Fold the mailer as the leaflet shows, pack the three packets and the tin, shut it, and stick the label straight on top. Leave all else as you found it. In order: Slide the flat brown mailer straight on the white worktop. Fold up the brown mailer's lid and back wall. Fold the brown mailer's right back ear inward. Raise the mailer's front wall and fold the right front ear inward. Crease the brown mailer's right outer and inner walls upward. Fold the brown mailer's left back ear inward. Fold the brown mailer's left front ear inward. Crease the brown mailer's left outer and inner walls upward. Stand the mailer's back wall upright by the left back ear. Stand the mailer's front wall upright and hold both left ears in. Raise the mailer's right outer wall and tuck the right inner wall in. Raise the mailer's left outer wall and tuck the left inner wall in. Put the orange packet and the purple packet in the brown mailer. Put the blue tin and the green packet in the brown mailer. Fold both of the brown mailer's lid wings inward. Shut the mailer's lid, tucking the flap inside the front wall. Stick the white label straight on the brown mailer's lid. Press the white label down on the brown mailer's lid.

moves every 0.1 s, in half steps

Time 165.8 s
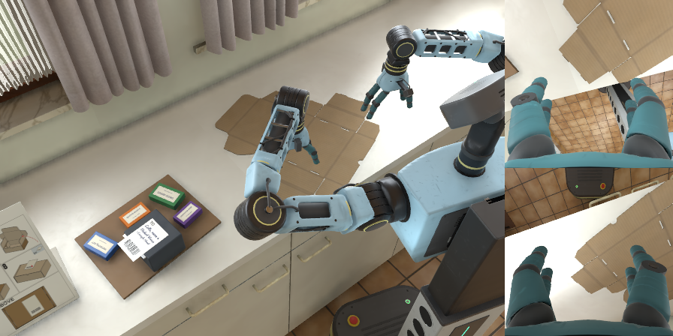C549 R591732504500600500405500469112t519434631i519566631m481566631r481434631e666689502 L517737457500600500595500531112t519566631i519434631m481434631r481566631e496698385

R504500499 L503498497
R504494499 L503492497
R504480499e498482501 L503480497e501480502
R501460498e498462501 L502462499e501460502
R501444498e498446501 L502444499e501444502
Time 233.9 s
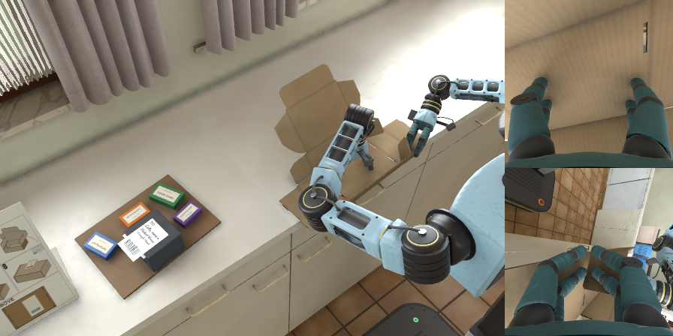C549 R613770494454554429471416455006t518489631i519511631m481511631r481489631e699721493 L564774479500600500407500462112t519566631i519434631m481434630r481566631e532728410

R421492498 Li500505502
R425490489
R431490481m500501501 Lt500498500m500503501
R444490475 Lm500503502
R454492475
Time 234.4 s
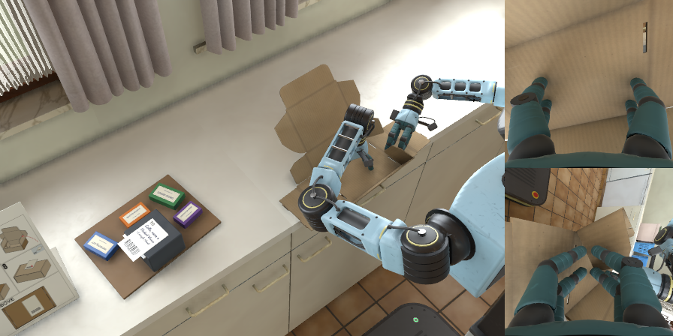C549 R599769493455554429470416454005t518489631i519511631m481511631r481489631e689723496 L564774479500600500407500462112t519566631i519434631m481434631r481566631e532728410

R471494483
R488498493 Lt499499501
R520498520
R549498545
R572496562
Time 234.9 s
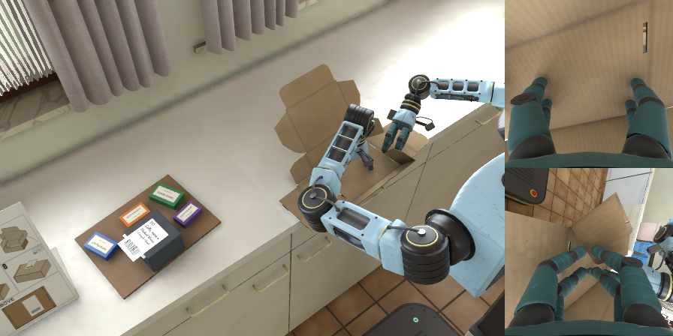C549 R599768494454554430470416454005t518489631i519511631m481511632r481489631e689722496 L564774479500600501407500462112t518566631i519434631m481433631r481566631e532728410

R580496568
R583496572
R582496568 Lm500504501
R558498547
R533498524
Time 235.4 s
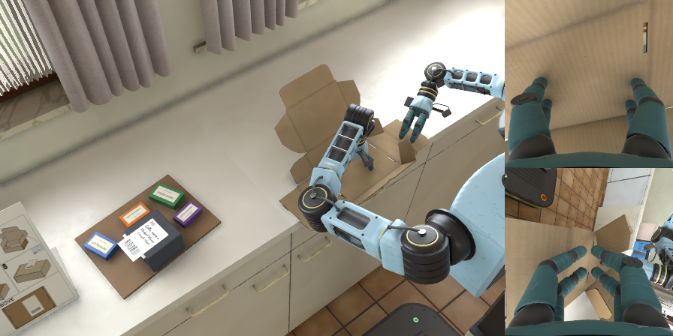C549 R615767507454554430470416455005t518489631i519511631m481511632r481489631e694721495 L564774479500600500407500462112t518566631i519434631m481434631r481566631e531728410

hold
hold
R498500501
R498500501 Lt500498501
hold
R520496497500510500500t500488500i500511500m500511500r500488500 Lr500497502
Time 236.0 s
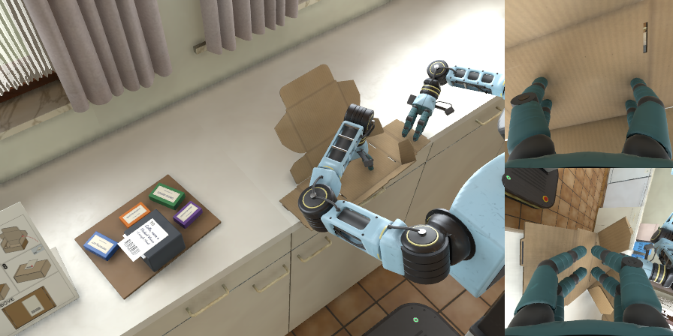C549 R616767508454554430470416454005t518489631i519511631m481511632r481489631e695721495 L564774479500600500407500462112t519566631i519434631m481434631r481566631e532728410

R557492496500524500500t500482500i500517500m500517500r500482500
R594486494500540500500r500484500 Li500504503
R616482493500548500500 Li500504502
R611496498500544500500 Lm500503502
R588524506498530499500
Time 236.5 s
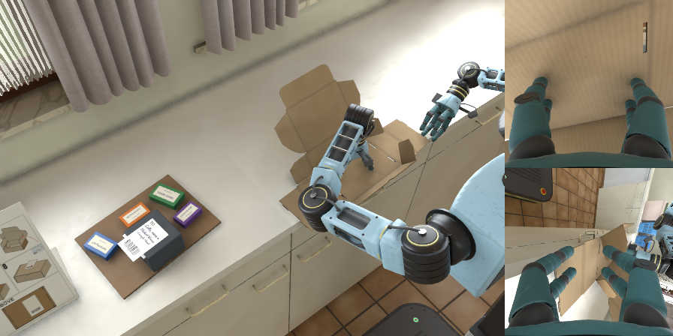C549 R633765508438555443460416462040t518472631i519527631m481528632r481472631e716715485 L564774479500600500407500462112t519566631i519434632m481434631r481566632e531728410

R556550510498516499500 Lm500503502
R527568508
R500560494500502500500 Lr500496500
R477544477
R460536465r500488501 Li500504501
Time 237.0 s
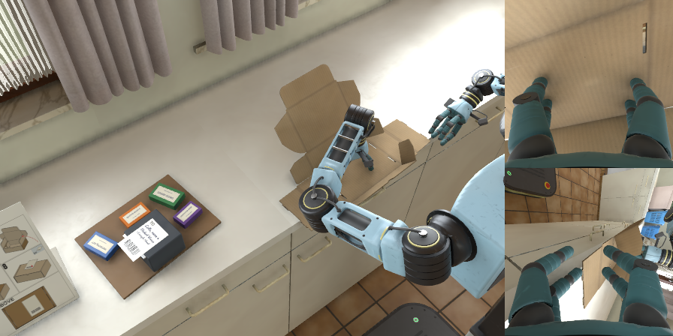C549 R640772509435557451457418463040t518471631i519528631m481528632r481482630e720714482 L564774479500600501407500462112t518566631i519434632m481434632r481565631e532728410

R450528457r500485502 Lm500504501
R451510461r500482502 Lt500498500r500498501
R460474480r500484501
R471432491
R466402496493496506500r500497500 Lr500498501
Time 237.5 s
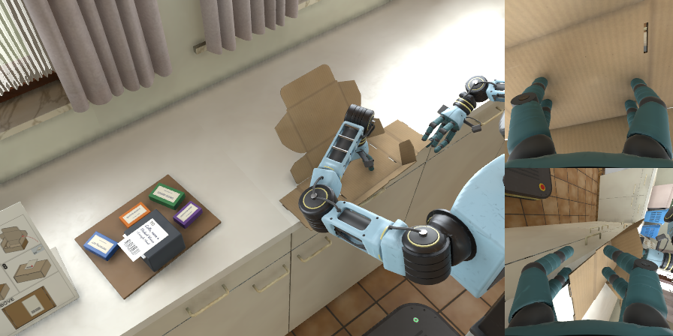C549 R633771503434555449456417466040t518471631i519528631m481528632r481464631e720714481 L564774479500600501407501463112t518566631i519434631m481434631r481565631e531728410

R455392501492496510500r500501500e490484511 Lt500498501m500504501
R443390504488498516500r500504500e482488517 Lm500504501r500499501
R431398504483498521500r500506500
R418410501478500528500r500507500
R404424496474500534500r500508499 Lt500498501r500499501
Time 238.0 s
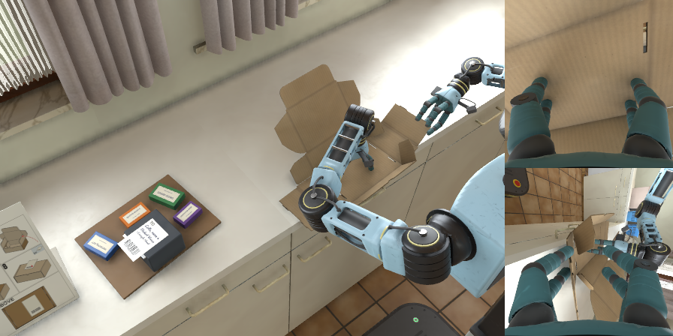C549 R621750503430543444466410473040t518472631i519528631m481528632r481464632e716713485 L564774479500600501407500462112t519566631i519434631m481434631r481566631e531728410

R392442491471500539500t500503499i500495499m500494498r500504499
R389468477471500539500t500505499i500491498m500490498r500507499 Li500503501
R392502464475500531500 Lt500497502
R402538455488502516500i500495499m500496499r500506499 Lm500502501r500495502
R417568451506502492500t499498501i500501500m500501500r500503500 Lr500494502
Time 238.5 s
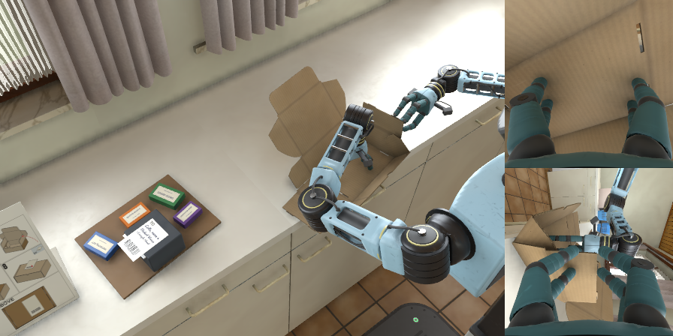C549 R601744499424517437486401490025t519480629i519520629m481520630r481473630e704720491 L564774479500600501408500462112t519568631i519434631m481435631r481569630e531728410

R433578457523502476500t499495501i500503501m500504500r500501500 Lt499496502i500504502r500494502
R450570466530502465500i500504501m500504501r500497501 Lt500495502m500502501r500494502
R466552480527502470500t499492502i500504501m500504501 Lm500501501
R478534493520502480500m500503501r500492502 Lr500495502
R491504504506502498500i500503500m500503500r500491502 Lr500495502
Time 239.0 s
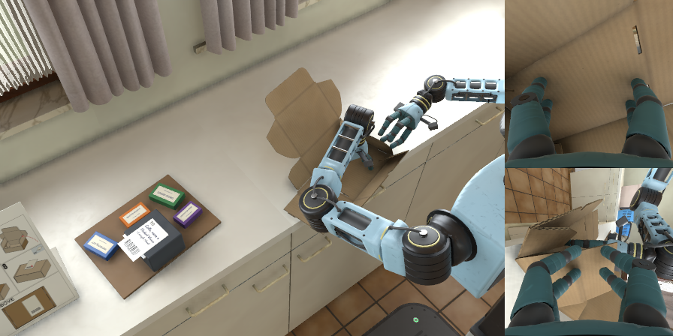C549 R592755492429538441470408477025t520483628i519524630m481524631r481480629e699719493 L564774479500600501408500462112t518567631i519433631m481434631r481566631e532728410

R501466512488502518500m500502500 Lt501495501
R509430518485502522500t498490502i500502500
R519406524494502510500t498500501i500495500m500494500r500496501
R530398527509502494500t499501500i500502501m500502501r500499501
R544404528520500480500t499505499 Lt500495502i500505502
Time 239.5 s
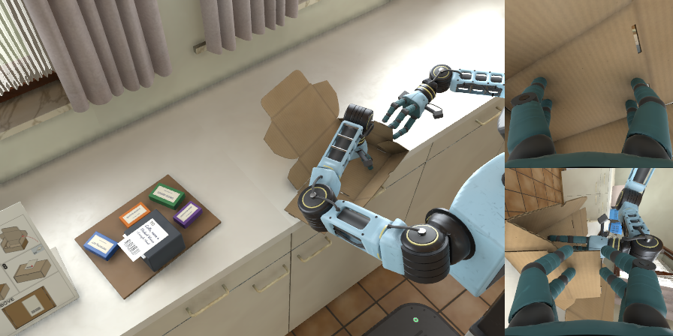C549 R595742496426532441475405480035t519473631i519524631m481524631r481471631e702716492 L563774479500600501408500462112t519566631i519433631m481434631r481566631e531728410

R561420536524500473500m500505500
R577434542525500469500
R570452538522500472500 Li500506502
R548472525
hold
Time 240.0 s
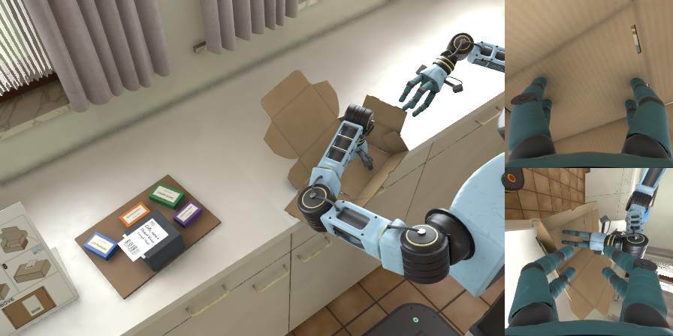C549 R607730503434553447459415467040t518472631i519528631m481528631r481471631e708708491 L563774479500600501408500462112t519566631i519433631m481434631r481566631e531728410

hold
Li500507503
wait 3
R499498498
Lm500503501
R499498496 Li500508502
hold
Lt499495502
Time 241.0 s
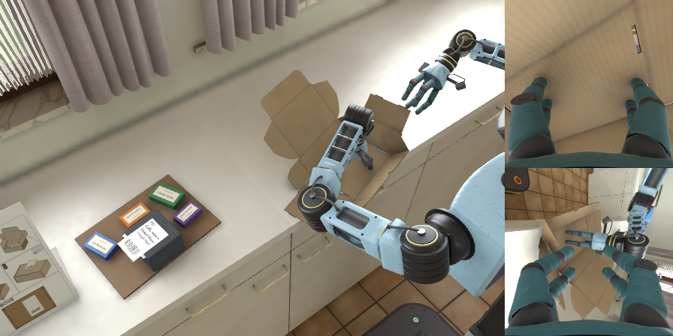C549 R609730503435554447457416466040t518472631i519528631m481528631r481471631e708708490 L564774479500600501408500462112t519566631i519434631m481434631r481566631e531728410

R499500498 Lr500495501
hold
L498516494498504501500t500495502
L502516491498510501500i500508503
L503516487498516501500
L504516484498522501500r500496502
L506516482498524501500t500495502
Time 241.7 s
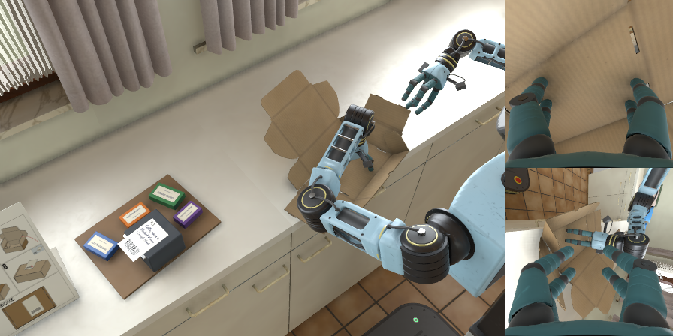C549 R609730503435554447457416466040t518472631i519528631m481528631r481471631e708708490 L564774479500600501406500467112t518566631i519435631m481434631r481566631e531728410

L506516482498526501500i500507503
L506516482498526501500
L506516482498526501500i500506503
L506516482498526501500
L504516483498526501500
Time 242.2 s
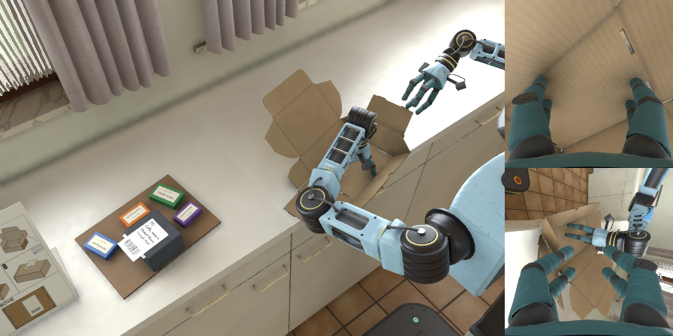C549 R609730503435554447457416466040t518472631i519528631m481528631r481471631e708708490 L565774476500600500402500482112t519565632i519434632m481434631r481566631e530728409

L502516485500526500500
L501516487
Lt499497501r500496502
Lt499498501i500507502m500504501
L497516495498506501500
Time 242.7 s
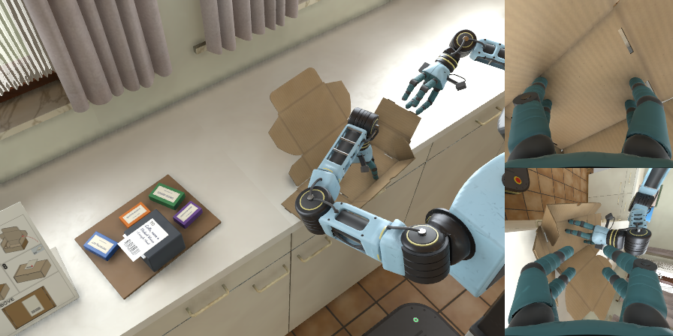C549 R609730503435554447457416466040t518472631i519528631m481528631r481471631e708708490 L566774475500600500400500492112t519565632i519434632m481434631r481566631e529728408

hold
Lt499498500i500506502
L496516493
R493498496508498492500t500488500i500513500m500512500r500488500 L496494499500490500500t499489499i500513500m500514500r500487500
R483494492523492476500t500476500i500525500m500524500r500476500e469476516 L494456508500464500500t500488500i500512500r500488500e502498501
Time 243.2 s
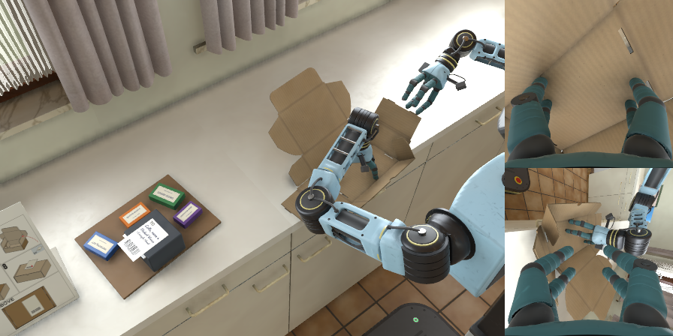C549 R609730503435555448457417466044t518470631i519530631m481530631r481470631e708707491 L566774475500600500400500491112t518563631i519435631m481435631r481565632e530728408

R476488488534488462500t500466500i500535499m500534500r500466499 L492416519502440501500t500488500i500512500e508464523
R471484485541486452500t500473500i500529499m500529500r500471499 L493384522502424501500t500489500i500510499m500512500r500491499e507430533
R455494479549486448500i500518499r500482499 L484384510501428502500t500489500i500511500m500512500r500490499e490410517
R428516469554486447500m500508499 L463404487500446500500t500489500i500511500m500512500r500490499e474422494
R399536460559484448500 L434430461500466500500t500489500i500512500m500512500r500489500e450434457
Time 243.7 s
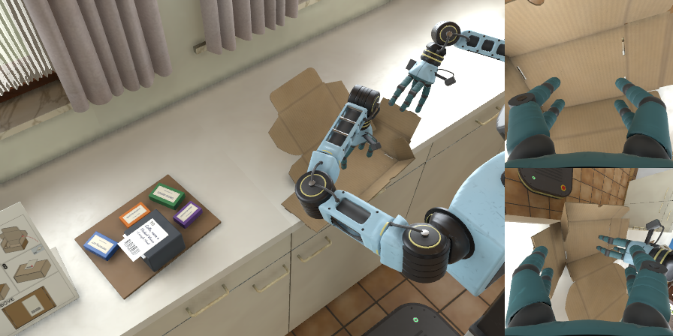C549 R602730501462584462440446441112t518434631i519565631m481566631r481435631e693699496 L564755478499600500414499449073t518543631i519454631m481456631r481547631e529716411

R381548455561484447500 L412450440t500489500i500511500m500512500r500488500e440454435
R380556453559484450500 L400462427t500488500i500511500m500512500r500488500e435456418
R390564450552486455500 L398468419499498498500t500488500i500512500m500512500r500488500e440466410
R409580453541488467500 L400476425504498493500t500488500i500512500m500512500r500488500e442476397
R433600455 L400486435512498482500t500487500i500512500m500512500r500488500e448498387
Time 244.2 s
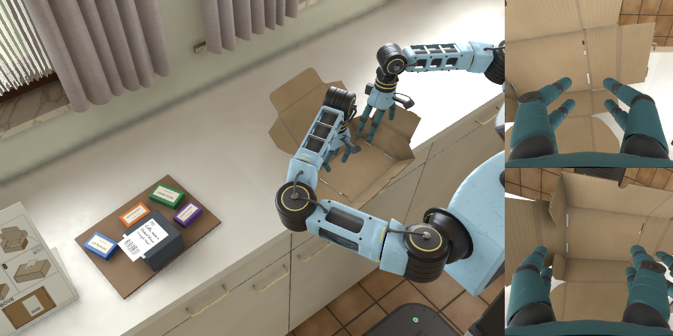C549 R580742493497600494437494423112t518434631i519566631m481566631r481434631e659691496 L544747465500600501418501442039t518526631i519470631m481473631r481531631e516708395

R456618464513496493500 L401498451524496467500t500487500i500513500m500512500r500488500
R475630475 L403510467537492451500t500491500i500513500m500512500r500488500
R488628487 L402520480547490440500t500494500i500512500m500505500r500488500
R498620492 L401526484552488437500t500497500i500506500m500506500r500495500
R503600495 L399528487555486434500i500505500r500494500
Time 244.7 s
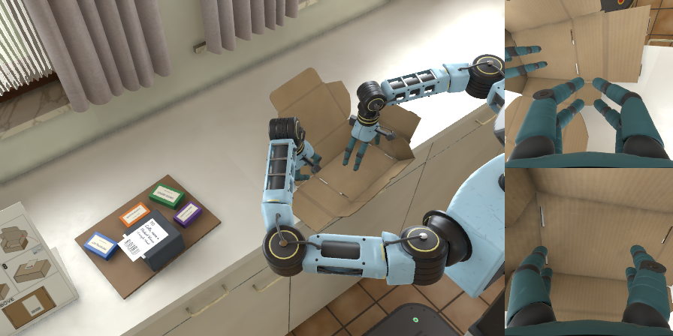C549 R573766489501600500438501422112t518434631i519566631m481566631r481434631e649701494 L525749459532591526428541444009t518512632i519487632m481486631r481515631e509714370

R505576497 L400528489555484434500t500493498i500509497m500509497r500492497
R504550499 L417524491548486446500t500499500i500502500m500502500r500497500
R504526499 L447516493531490467500r500499500
L474508496i500497501
hold
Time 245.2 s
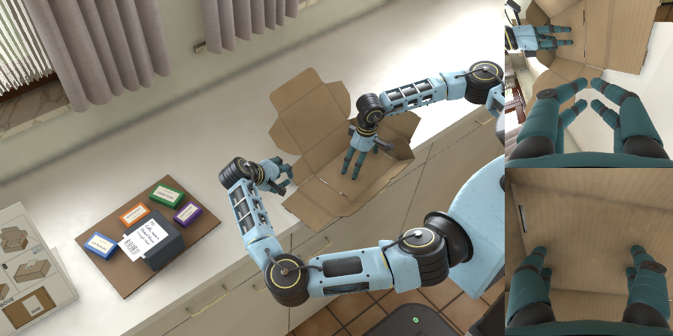C549 R574774488500600500438500422112t518433631i519566631m481566631r481433631e649705494 L511752457556565551452576456004t518510631i519490631m481490631r481511631e510720359

Lt500501500
hold
Ri500499500 L500504506502496499500
Rr500502500 L486526526505482497500
Rr500502501 L470550551509466494500
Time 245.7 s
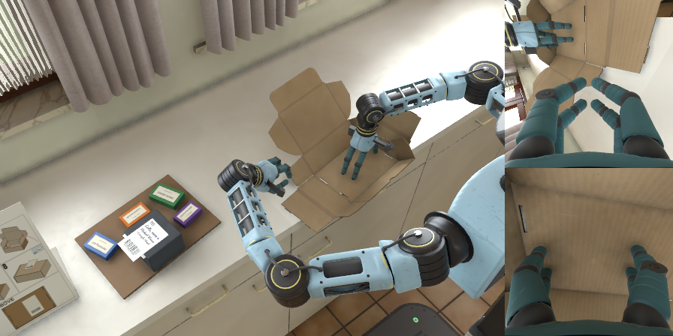C549 R574774488500600500438500422112t518433631i519567631m481566631r481433631e649705494 L510754459555564554454577456006t518511631i519489631m481490631r481511631e510721359

Rt501502501 L458568569510454491500
Rm500499501 L456576576510450491500
L481572571509462494500
Rt500502501 L511562565
Ri500498501r500503501 L540544560
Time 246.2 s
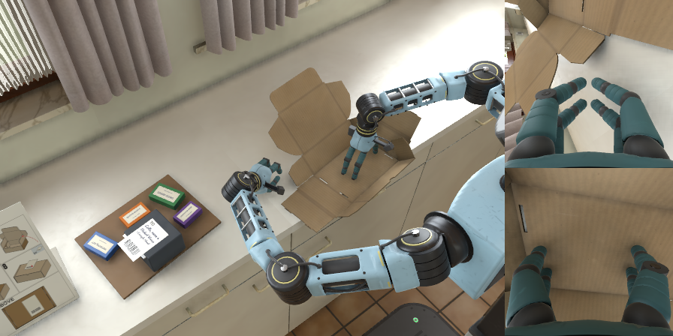C549 R574774488500600500438500422112t519433631i519567631m481567631r481433631e649705494 L504767473542557570471582450006t518511631i519489631m481490631r481511631e511728365

Rm500498500 L555526552
L555514529
Rt500502501 L548504502501498502500
L544490480
Rm500498501 L549478467
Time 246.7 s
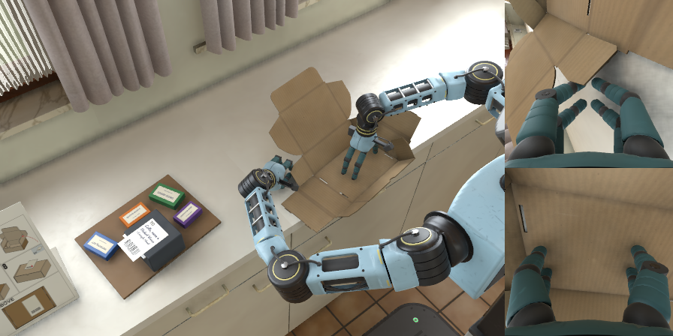C549 R573774488500600500438500422112t519433631i519567631m481566630r481433631e649705494 L513770477540557572472582450007t518511631i519488631m481490631r481511631e512729365

Rt500503501i500498502 L560476460
L570480459
Rr500504502 L575488464i500501500
Ri500497501 L581494471
L585500484
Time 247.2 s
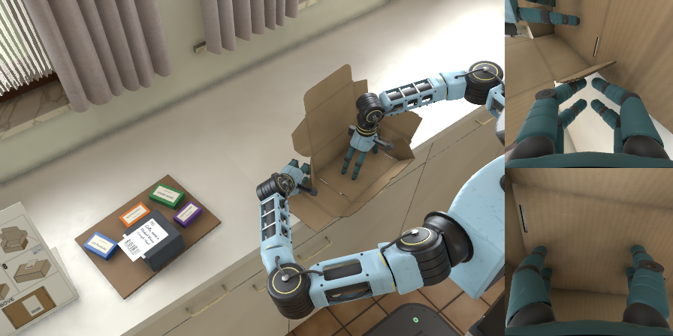C549 R574774488500600500438500422112t519434631i519567631m481567631r481434631e649705494 L526767470539557572472582450006t518511631i519489631m481490631r481511631e511725355

Rm500497502 L586500498
L582496514
L577494526i500499500
Rt500503501i500497501 L562492531
Rm500497501 L549492531i500498500
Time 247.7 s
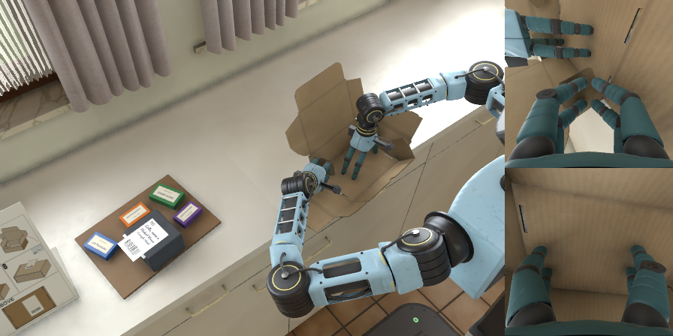C549 R574774488500600500438500422112t519434631i519567631m481567631r481433631e649705494 L542766471540557572472582450005t518511631i519490631m481491631r481511631e511725357

L531494523i500499500
L515496511m500497501
L483498482
Ri500496501r500504501 L455498454
L433498433
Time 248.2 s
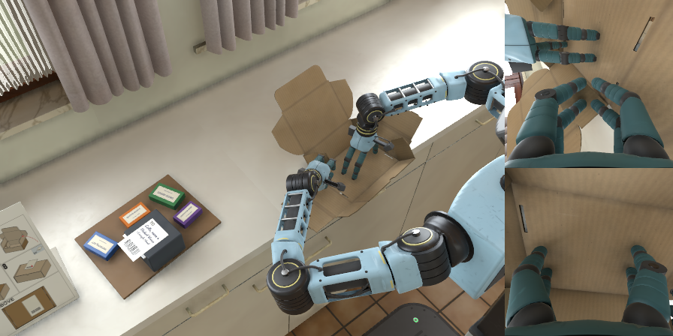C549 R574774489500600500438500422112t519434631i519567631m481567631r481434631e649705494 L543765471540557572472582450006t518511631i519489631m481489631r481511631e511725357

Rr500505501 L425496425
L420496424
Rm500496501 L424494429m500501500
Ri500496502r500505502 L444496451
L470498471
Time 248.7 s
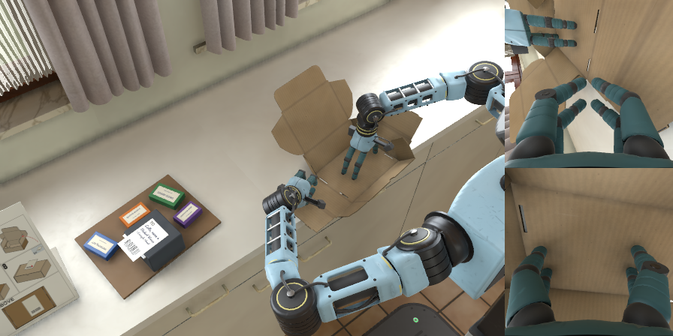C549 R574774488500600500438500422112t518434631i519566631m481566631r481434630e649705494 L528764457540557572472582450006t518511631i519489631m481489631r481511631e513719343

hold
Rr500505503 L498500499
hold
Rt500504502m500496502
L508500483
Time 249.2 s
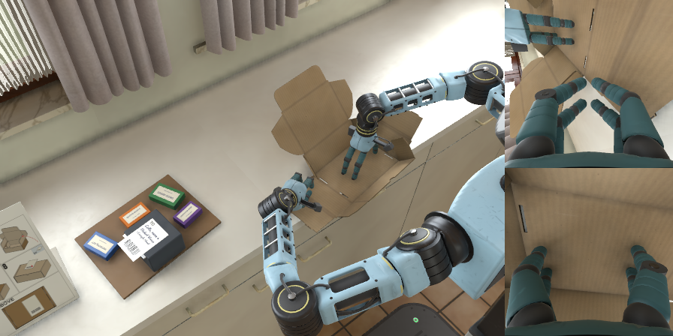C549 R574774488500600500438500422112t518434631i519566631m481566631r481433631e649705494 L526764455540557572472582450006t518511631i519489631m481489631r481511631e513718342

Ri500495502 L520502449
L531504420
L536506402
L548506397499516498500
Rr500506502 L564506397499546498500
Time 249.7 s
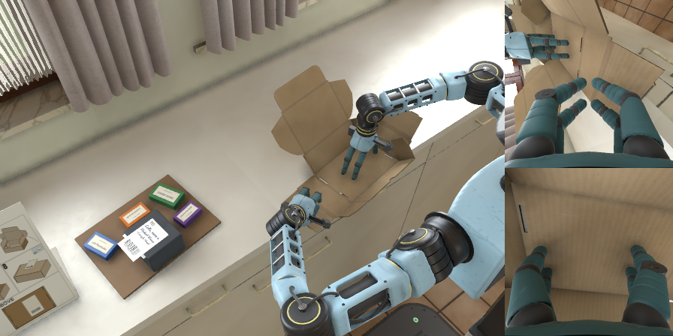C549 R574774488500600500438500422112t518434631i519566631m481566631r481433631e649705494 L532765440541557571471582451006t518511631i519489631m481489631r481511631e518709330

L579504399501572496500
Rt501504501 L588502401503588495500
Rr500506501 L592508416503586495500
L589522446503568495500
L583528485501546496500
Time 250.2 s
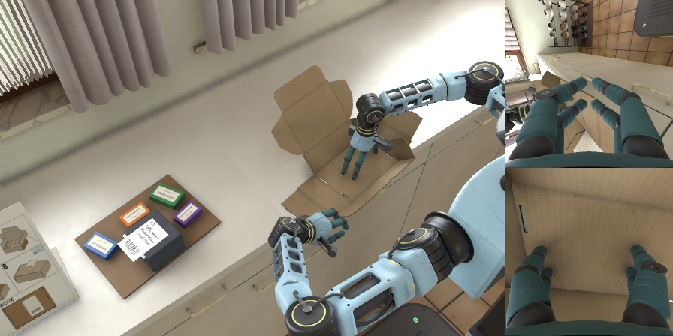C549 R574774488500600500438500422112t519434631i519566631m481566631r481434631e649705494 L549767421571555543452583472006t518511631i519489631m481489631r481511631e519707328

Rt500504501m500495502 L574524524499526498500
L553514546
L520508555
Rr500506503 L490504556
L470502559e484532552
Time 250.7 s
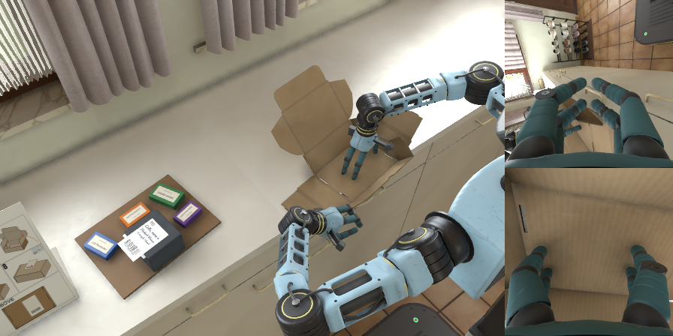C549 R574774489499600500438500422112t519434631i519567631m481567631r481434630e649705494 L558770428576555535450584477006t518511631i519489631m481489631r481511631e515717337

Rt500504502 L466500567
L469500572
Ri500494502 L478498576m500500499
Rt500504502 L488496580
L498494581
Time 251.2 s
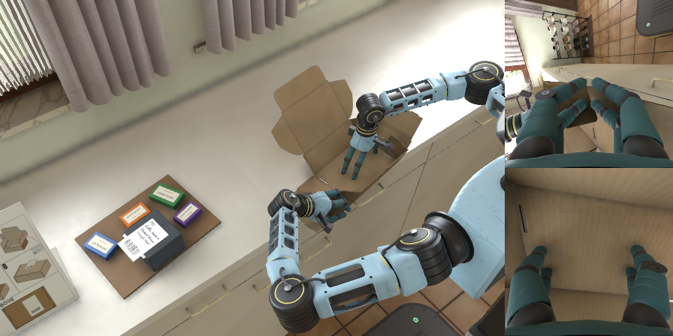C549 R574774488500600500438500422112t519434631i519566631m481566631r481434631e649705494 L552770442576554535450584477006t518511631i519489631m481490631r481511631e512724349

Rm500495502 L508494579m500499500
Ri500494503 L520492575
L528490567m500498501
L532490558
L533490547m500497501
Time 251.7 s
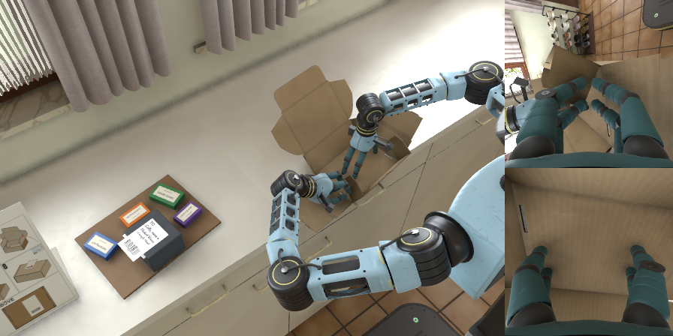C549 R574774488500600500438500422112t519434631i519566631m481566631r481434631e649705494 L555769457576555535450584477006t518511631i519489631m481490630r481511631e512728362

Ri500494502 L527492534m500498501
Lm500500501
L493498498m500501500
L463498470i500498501
L436498446
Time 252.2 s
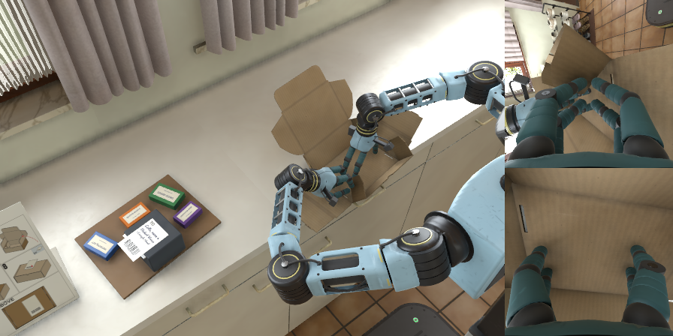C549 R574774488500600500438500422112t519434631i519566631m481566631r481434631e649705494 L556767459576555535450584477005t518511631i519490631m481489631r481511631e512729364

L423496433
Rm500494501 L419496428
L419496426
L433496439
Rm500495502 L456498460
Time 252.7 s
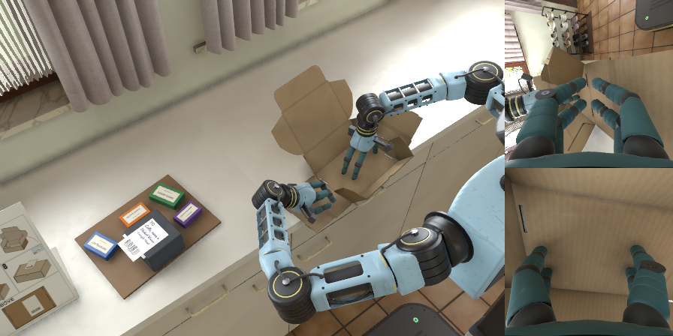C549 R573774488500600500438500422112t519434631i519566631m481566631r481434631e649705494 L540767445576555536450584477006t518511631i519489631m481489631r481511631e512724352

hold
hold
Ri500494501 L500500500
Rr500507502
hold
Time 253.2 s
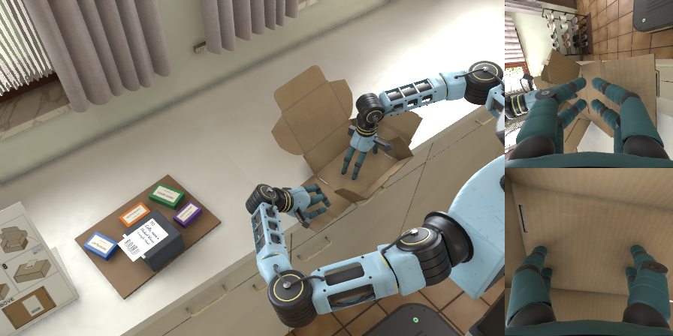C549 R574774488500600500438500422112t519434631i519566631m481566631r481434631e649705494 L538767443576555535450584477006t518511631i519489631m481489631r481511631e512723350

Ri500494502
L501500504
L501502504
Ri500494503
Rm500495503 L501502502
hold
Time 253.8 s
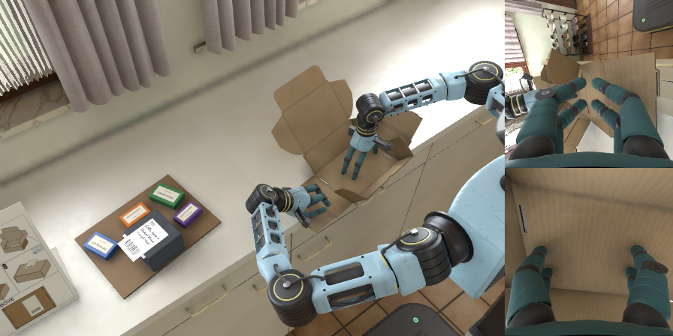C549 R574774488500600500438500422112t519434631i519566631m481566631r481434631e649705494 L537767443576555535450584477006t518511631i519489631m481489631r481511631e512723351

L501500502
hold
Rm500495502r500506503 L499498496500498500500t500506500i500495500m500494500r500506500
L492494463500484500500t500517500i500483500m500483500r500518500
Rt500504501 L485488425500468500500m500483500
L482484397500456500500r500512500
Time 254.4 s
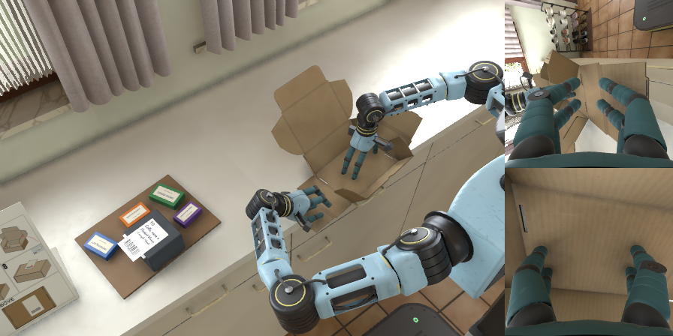C549 R574774488500600500438500422112t519434631i519566631m481566632r481434631e649705494 L536766438573555541452584474031t518524632i519477632m481477631r481523631e513719343

Rm500495501 L479486388500454500500
L475512405500464500500
Rr500507502 L474540432499478498500
L482562463
L495568489498496499500
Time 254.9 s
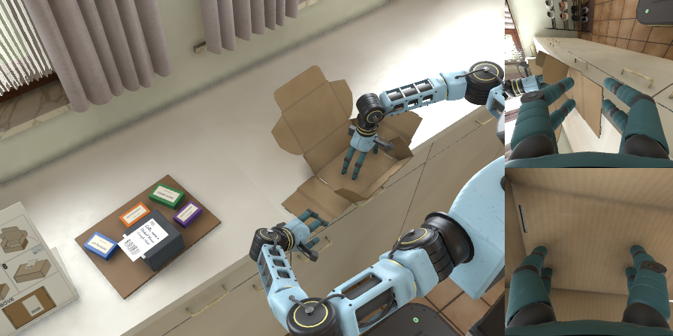C549 R574774488499600500438500422112t519434631i519566631m481566631r481434631e649705494 L531770421562554556459584464040t518528631i519472631m481472631r481528631e520705326

L516550512498498501500
L532528527
L538506536
L538492536
Rt500504502 L530468527
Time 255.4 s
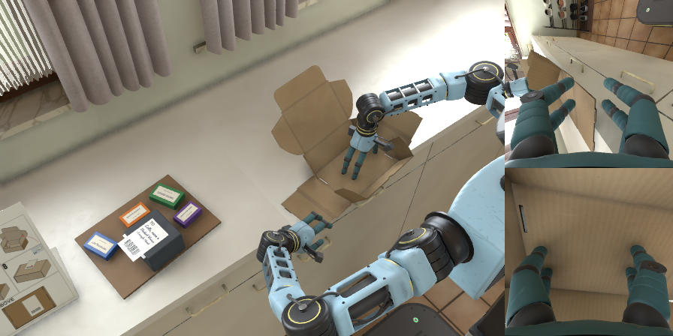C549 R574774488500600500438500422112t519434631i519566631m481566631r481434631e649705494 L536776426562555556460584463040t518528631i519472631m481471631r481528631e518709329

L520444520
L512418522504500499500
L510400530505500495500
L510392545510500489500
Rm500496502 L511394559514500484500
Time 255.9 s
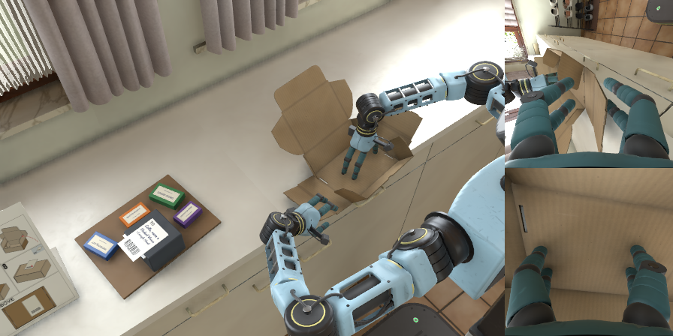C549 R574774488500600500438500422112t519434631i519566631m481566631r481434631e649705494 L539760431563552558461585465040t518528631i519472631m481471631r481530631e518707329

L513404573523500476500
L520416584527500470500
L528432594533500467500
L536452600534500464500e475558572
L548486599529500468500
